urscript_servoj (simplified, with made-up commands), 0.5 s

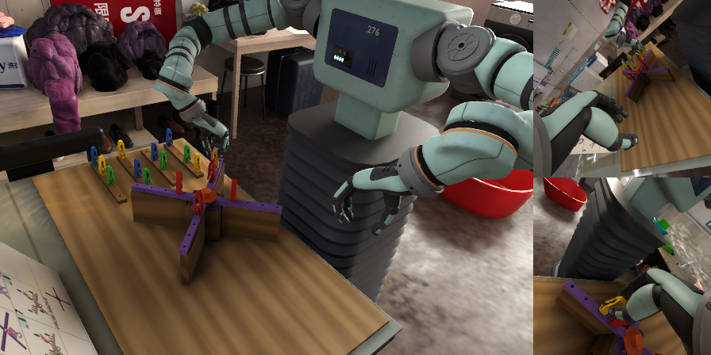R joints 51 53 -61 100 134 -96 -56, 351 -160 179, 0 -3 -100, -71 71 -2, 5, tips 13 27 105, 13 53 105, 5 37 54. L joints 38 87 -33 103 142 -78 -28, 417 337 341, 0 -1 -100, -34 94 -1, 31, tips 12 -18 104, 18 -61 105, 4 -62 105. Torso joints 359. Base. Camera 831 577 703, -56 -62 -55, -78 62 9
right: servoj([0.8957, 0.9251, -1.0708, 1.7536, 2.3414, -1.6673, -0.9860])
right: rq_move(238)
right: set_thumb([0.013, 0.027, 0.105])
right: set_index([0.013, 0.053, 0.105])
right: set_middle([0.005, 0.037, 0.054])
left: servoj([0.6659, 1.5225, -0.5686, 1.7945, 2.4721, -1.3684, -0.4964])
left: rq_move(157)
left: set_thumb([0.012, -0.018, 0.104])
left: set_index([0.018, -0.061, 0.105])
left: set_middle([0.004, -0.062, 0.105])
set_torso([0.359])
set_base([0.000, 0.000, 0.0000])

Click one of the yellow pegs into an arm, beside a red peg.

right: servoj([0.8748, 0.9275, -1.0584, 1.7582, 2.3214, -1.6496, -1.0107])
right: rq_move(255)
right: set_thumb([0.014, 0.033, 0.103])
right: set_index([0.014, 0.046, 0.103])
right: set_middle([0.005, 0.037, 0.055])
left: set_index([0.018, -0.060, 0.105])
set_base([0.000, 0.000, -0.0002])
